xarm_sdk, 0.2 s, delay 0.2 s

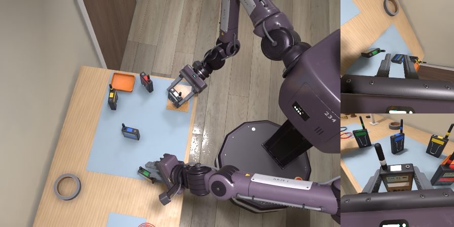R 344 -398 107, 92 4 -39, 7 -100 7, 65. L 605 -172 280, 37 -62 -70, -8 -77 64, 26. Camera 686 40 1302, -22 -30 -93, -81 58 0
right.set_servo_cartesian([344.4, -398.2, 107.3, 169.6, -66.7, 13.5])
right.set_gripper_position(499)
left.set_servo_cartesian([604.7, -172.1, 279.9, 137.6, -19.4, 11.0])
left.set_gripper_position(204)

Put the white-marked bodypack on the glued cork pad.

right.set_servo_cartesian([312.0, -411.6, 70.0, 180.1, -66.3, 1.0])
right.set_gripper_position(422)
left.set_servo_cartesian([604.9, -172.5, 279.6, 137.6, -19.4, 11.0])
